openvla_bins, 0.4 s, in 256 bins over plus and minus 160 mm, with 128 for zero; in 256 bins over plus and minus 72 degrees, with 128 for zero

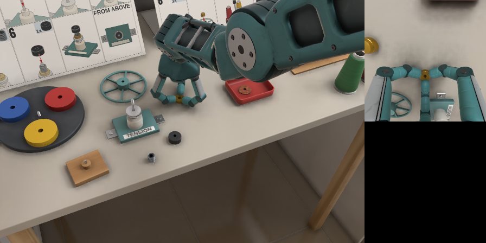R -7 -52 916, -1 67 74, -11 74 -66, 18, tips 0 -18 137, 15 9 137, -15 9 137. Camera 648, 1 -67 -74

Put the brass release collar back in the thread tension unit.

128 123 122 128 128 128 6 128 128 127 125 126 125 129 127 125
